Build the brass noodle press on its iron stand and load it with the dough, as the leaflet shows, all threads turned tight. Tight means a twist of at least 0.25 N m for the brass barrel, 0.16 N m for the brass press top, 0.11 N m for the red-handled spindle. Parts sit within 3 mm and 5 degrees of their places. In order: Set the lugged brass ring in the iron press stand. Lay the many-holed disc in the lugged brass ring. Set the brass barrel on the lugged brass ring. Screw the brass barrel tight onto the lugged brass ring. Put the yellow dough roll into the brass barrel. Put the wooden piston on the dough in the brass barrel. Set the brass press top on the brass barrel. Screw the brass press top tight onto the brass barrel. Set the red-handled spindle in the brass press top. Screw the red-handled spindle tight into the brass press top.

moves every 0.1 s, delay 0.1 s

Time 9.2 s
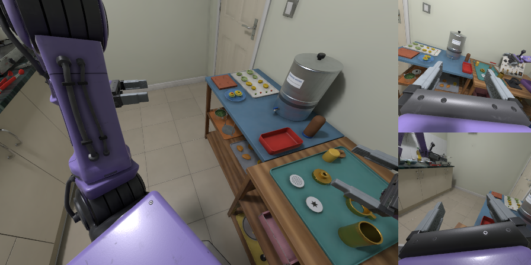C548 R587578299431507572566465566094e616542186 L458567362596507528529486405094e455508309

B500500410
L501499500 B500500411
B500500412
R500500500 B500500412
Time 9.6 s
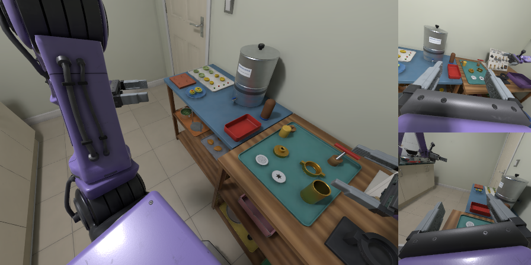C548 R587578299431507572566465566094e616542186 L458567362596507528529486405094e455508309

B500500413
B500500415
L499500499 B500500417
B500500419
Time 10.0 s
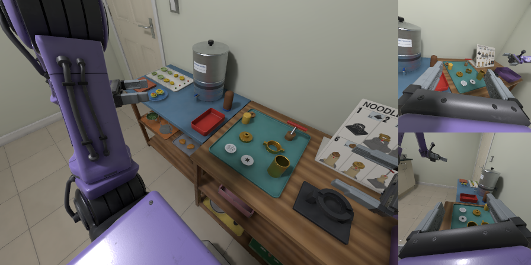C548 R587578299431507572566465566094e616542186 L458567362596507528529486405094e455508309

B500500422
B500500425
B500500428
B500500432
